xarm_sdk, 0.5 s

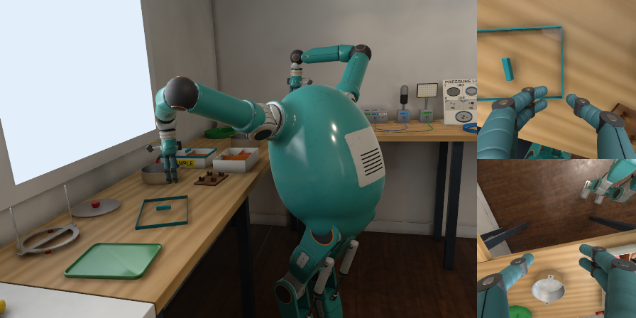R 398 -388 243, 8 3 -100, -34 94 0, 70, tips 0 -44 146, 12 43 147, -12 43 147. L 326 424 91, -1 0 -100, 74 -67 -1, 28, tips 0 23 145, 12 -22 146, -12 -22 146. Base. Camera -839 1177 507, 71 -66 -26, -69 -72 -7
right.set_servo_cartesian([398.0, -388.3, 243.5, -179.9, 4.9, -160.1])
right.set_gripper_position(469)
right.move_thumb(0.0, -43.9, 145.8)
right.move_index(11.5, 42.9, 146.8)
right.move_middle(-11.5, 42.9, 146.8)
left.set_servo_cartesian([325.9, 423.7, 90.6, -179.6, 0.8, 47.7])
left.set_gripper_position(189)
left.move_thumb(0.0, 23.4, 145.1)
left.move_index(11.5, -21.7, 146.5)
left.move_middle(-11.5, -21.6, 146.4)
base.move(0.0, 0.0, 0.0)

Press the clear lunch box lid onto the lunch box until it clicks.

right.set_servo_cartesian([398.1, -388.3, 243.6, -179.9, 4.8, -160.1])
right.set_gripper_position(471)
right.move_thumb(0.0, -43.6, 145.8)
right.move_index(11.5, 43.2, 146.8)
right.move_middle(-11.5, 43.2, 146.8)
left.set_servo_cartesian([260.2, 514.6, 78.7, -179.6, 0.5, 53.3])
left.set_gripper_position(188)
left.move_thumb(0.0, 23.5, 145.1)
left.move_index(11.5, -20.9, 146.4)
left.move_middle(-11.5, -20.8, 146.3)
